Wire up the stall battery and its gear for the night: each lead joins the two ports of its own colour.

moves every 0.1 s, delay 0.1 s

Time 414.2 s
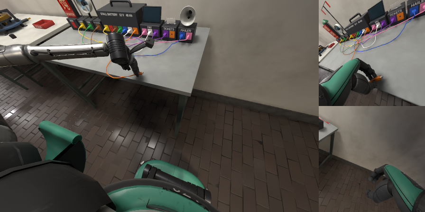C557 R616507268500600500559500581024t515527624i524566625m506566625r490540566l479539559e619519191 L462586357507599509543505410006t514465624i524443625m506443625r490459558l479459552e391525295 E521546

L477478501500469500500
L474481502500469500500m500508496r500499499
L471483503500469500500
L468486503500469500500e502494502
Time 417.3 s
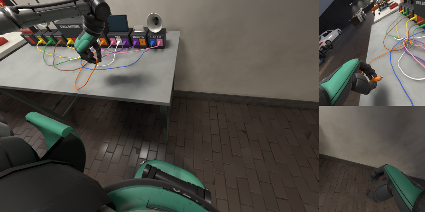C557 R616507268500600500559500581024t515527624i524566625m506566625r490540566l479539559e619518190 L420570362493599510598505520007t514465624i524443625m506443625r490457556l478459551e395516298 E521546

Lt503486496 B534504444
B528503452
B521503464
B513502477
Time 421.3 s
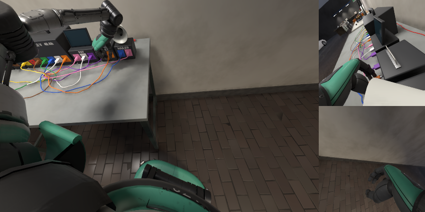C557 R616507268500600500559500581024t515527624i524566625m506566625r490540566l479539559e619518190 L421583389494599511599505516006t514465624i523443626m505444625r490457556l478459551e414520312 E521546

L500499503
L500499505
L500499505
L500498504
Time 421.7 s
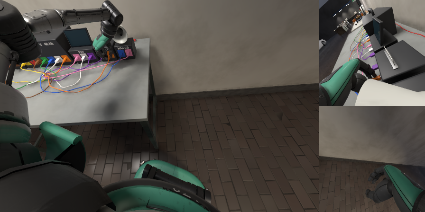C557 R616507268500600500559500581024t515527624i524566625m506566625r490540566l479539559e619518190 L421584390494599511599505516006t514465624i523443626m505444625r490457556l478459551e416520312 E521546

L501498504
L501499504
hold
hold
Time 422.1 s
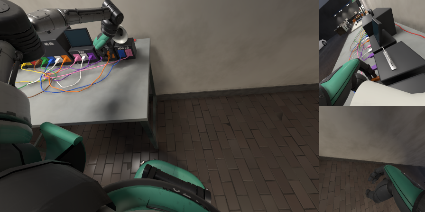C557 R616507268500600500559500581024t515527624i524566625m506566625r490540566l479539559e619518191 L421583391494599511599505516006t513465624i523443626m505443625r490457556l478459551e417520313 E521546

L500500505t504480493i498513495m500509495
L500500507t504477491i498514494m500511494
L501500508i497515494
L502500509t505477491
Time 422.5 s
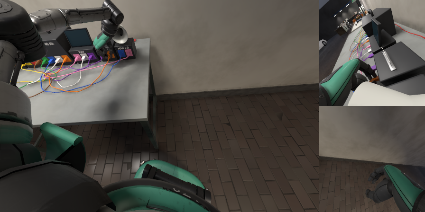C557 R616507268500600500559500581024t515527624i524566625m506566625r490540566l479539559e619518191 L421583392493599510599505516006t513464624i524444625m505443625r490457556l478459551e418521314 E521546

L503500510
L504500511
Lt506476490i499513495
hold
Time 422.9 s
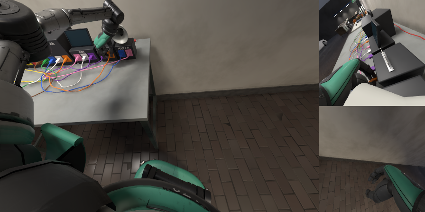C557 R616507268500600500559500581024t515527624i524566625m506566625r490540566l479539559e619519191 L421583394493599510598505517006t512464624i522443626m505443625r490457556l478459551e420521315 E521546

hold
L501500502t504482493i499510496m500509496
L500500497t501494498i499504499m500503499
L500500497t499501500i499500500m500499500
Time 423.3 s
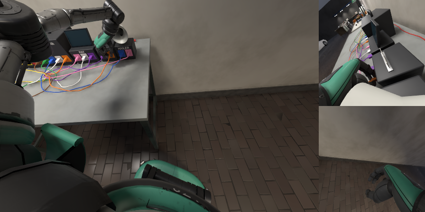C557 R616507268500600500559500581024t515527624i524566625m506566625r490540566l479539559e619518191 L421583393493599511599505516006t513463624i524443626m505443625r490457556l478459551e418521314 E521546

L501498497t499501500i499499500
L501494496t499502500i499499500m500498500
L501489494t500502500i499498500m500498500e496491497
L501483486t500504500i500495499m500496500r500501501l500501501
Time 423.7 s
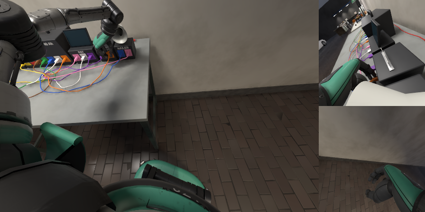C557 R616507268500600500559500581024t515527624i524566625m506566625r490540566l479539559e619518190 L421582392494599511599505516009t513465624i523441626m505441625r490457556l478459551e416519312 E521546

L503478476499503500500t501504500r500501502
L509474464499509499500t502503500i501497499m501497500r500501505l500501504
L516471457499516499500r500501504l500501504
L523472454499523499500r500501507l501501506
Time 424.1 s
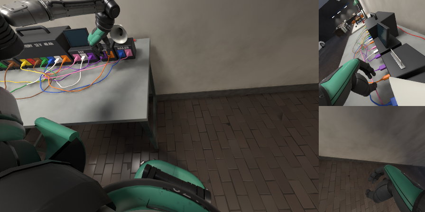C557 R616507268500600500559500581024t515527624i524566625m506566625r490540566l479539559e619518190 L424572380495599511600504507018t514469624i523436625m505437625r490459559l478460553e403514304 E521546

L527474456498527499500
L529476458498529499500r500501505l501501504
L529477459498529499500r500500502l500500502e478503478
L529478460498529499500e482501480
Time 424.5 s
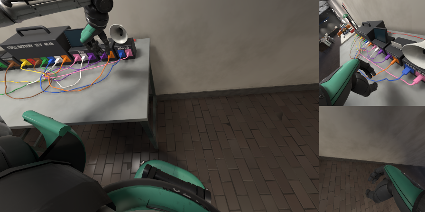C557 R616507268500600500559500581024t515527624i524566625m506566625r490540566l479539559e619518190 L435562363500599511595503470018t514470624i523436625m506436625r490460565l479461559e392515294 E521546

L528479462497528499500
L524482467498524499500
L518486475498519499500
L510492486499511499500
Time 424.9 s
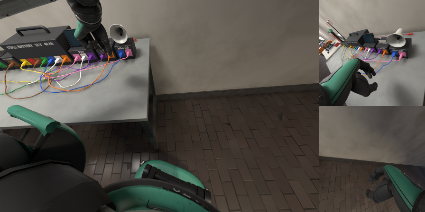C557 R616507268500600500559500581024t515527624i524566625m506566625r490540566l479539559e619518190 L445554348505600508578501438018t514470624i523436625m506436625r490460566l478461559e387516288 E521546

hold
hold
hold
B499501499
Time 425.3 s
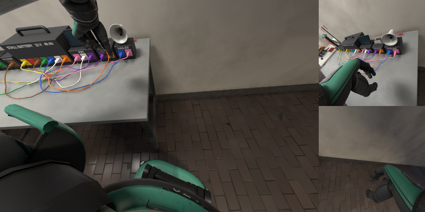C557 R616507268500600500559500581024t515527624i524566625m506566625r490540566l479539559e619518190 L447552345506600507574500433018t514470624i523436625m506436625r490460566l478461559e386517288 E521546

B498504496
B495509491
B493514486
B490519481
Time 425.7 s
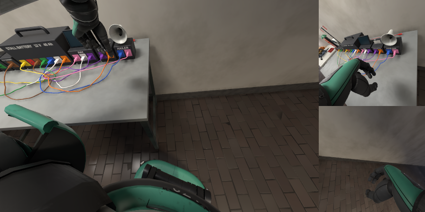C557 R616507268500600500559500581024t515527624i524566625m506566625r490540566l479539559e617518189 L447552345506600507574500433018t514470624i523436625m506436625r490460566l478461559e385517288 E521546

B488524476
B486528472
B484532468
B482536464
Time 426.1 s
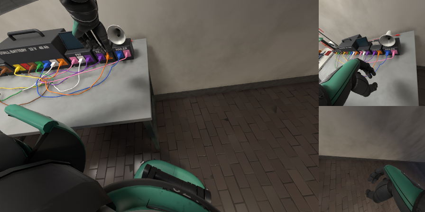C557 R616507268500600500559500581024t515527624i524566625m506566625r490540566l479539559e617518189 L447552345506600507574500433018t514470624i523436625m506436625r490460566l478461559e385517289 E521546

B481540460
B480543458
B478546455
B477549452
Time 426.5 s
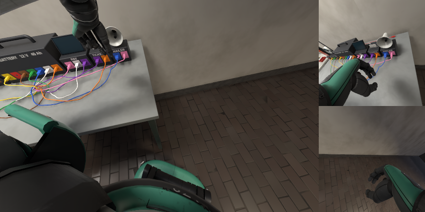C557 R616507268500600500559500581024t515527624i524566625m506566625r490540566l479539559e616518188 L447552345506600507574500433018t514470624i523436625m506436625r490460566l478461559e385517289 E521546

B476551450
B476552449
B475552448
B475553447
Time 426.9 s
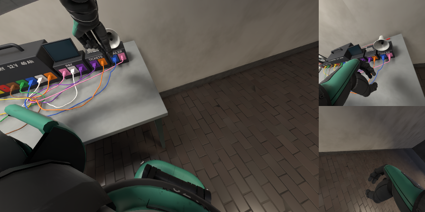C557 R616507268500600500559500581024t515527624i524566625m506566625r490540566l479539559e616518188 L447552345506600507574500433018t514470624i523436625m506436625r490460566l478461559e385517290 E521546

B475553447
B475553448
B476552449
B476551450
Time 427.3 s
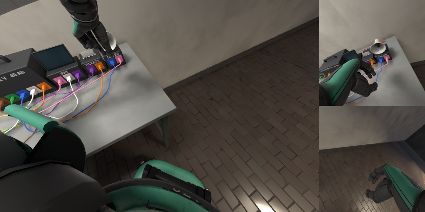C557 R616507268500600500559500581024t515527624i524566625m506566625r490540566l479539559e616518188 L447552345506600507574500433018t514470624i523436625m506436625r490460566l478461559e385517290 E521546

B477549452
B478546454
B479544457
B480541460
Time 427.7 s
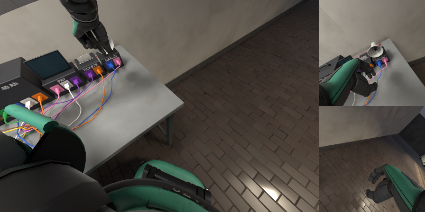C557 R616507268500600500559500581024t515527624i524566625m506566625r490540566l479539559e617518188 L447552345506600507574500433018t514470624i523436625m506436625r490460566l478461559e385517289 E521546

B482537464
B484533467
B486529471
B488524475
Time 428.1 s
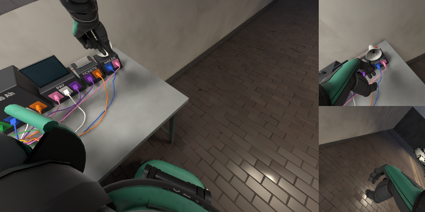C557 R616507268500600500559500581024t515527624i524566625m506566625r490540566l479539559e618518189 L447552345506600507574500433018t514470624i523436625m506436625r490460566l478461559e386517289 E521546

B490520480
B492515485
B495510490
B497505495
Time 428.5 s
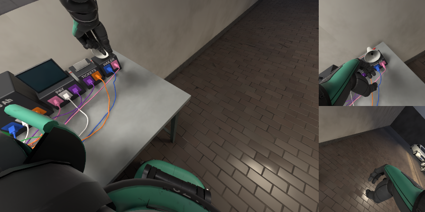C557 R616507268500600500559500581024t515527624i524566625m506566625r490540566l479539559e619518190 L447552345506600507574500433018t514470624i523436625m506436625r490460566l478461559e387517288 E521546

hold
hold
hold
hold
